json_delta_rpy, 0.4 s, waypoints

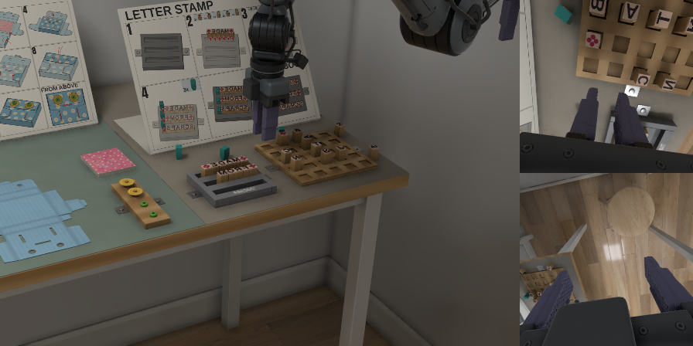R 617 -31 317, 0 0 -100, 0 -100 0, 94. L 293 306 65, 0 0 -100, 0 -100 0, 24. Base. Camera -544 -1035 794, 47 75 -46, 86 -51 5

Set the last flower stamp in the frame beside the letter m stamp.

{"right": {"position": {"x": 0.1, "y": -0.1, "z": 0.0}}, "left": {"position": {"x": 55.6, "y": 27.8, "z": -8.8}, "rotation": {"roll": 0.1, "pitch": 0.0, "yaw": 0.0}}, "base": {"forward": -0.1, "left": 0.0, "turn_left": 0.0}}
